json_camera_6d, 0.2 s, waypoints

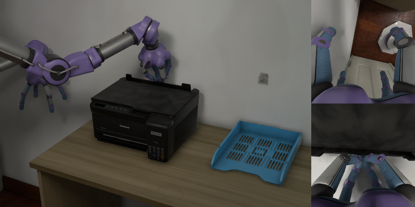R 18 -112 1999, 18 67 72, -42 -62 67, 1, tips 0 -13 177, 13 2 178, 0 7 175, -9 -2 177. L -557 -9 2304, 1 91 41, 54 34 -77, 195, tips 0 110 179, 110 0 179, 0 -110 179, -110 0 179. Camera 919, -1 -91 -41
{"right": {"position": [0.018, -0.112, 1.999], "rotation": [-0.892, 0.421, -0.166, -0.415, -0.615, 0.670], "gripper": 0.001, "thumb": [0.000, -0.013, 0.177], "index": [0.013, 0.002, 0.178], "middle": [0.000, 0.007, 0.175], "ring": [-0.009, -0.002, 0.177]}, "left": {"position": [-0.557, -0.009, 2.304], "rotation": [0.839, -0.229, 0.493, 0.544, 0.341, -0.767], "gripper": 0.195, "thumb": [0.000, 0.110, 0.179], "index": [0.110, 0.000, 0.179], "middle": [0.000, -0.110, 0.179], "ring": [-0.110, 0.000, 0.179]}}

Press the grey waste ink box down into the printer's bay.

{"right": {"position": [0.018, -0.112, 1.999], "rotation": [-0.892, 0.420, -0.167, -0.415, -0.615, 0.671], "gripper": 0.000, "thumb": [0.000, -0.014, 0.177], "index": [0.014, 0.002, 0.178], "middle": [0.000, 0.008, 0.175], "ring": [-0.010, -0.002, 0.177]}, "left": {"position": [-0.557, -0.009, 2.304], "rotation": [0.839, -0.230, 0.493, 0.544, 0.341, -0.767], "gripper": 0.195, "thumb": [0.000, 0.110, 0.179], "index": [0.110, 0.000, 0.179], "middle": [0.000, -0.110, 0.179], "ring": [-0.110, 0.000, 0.179]}}
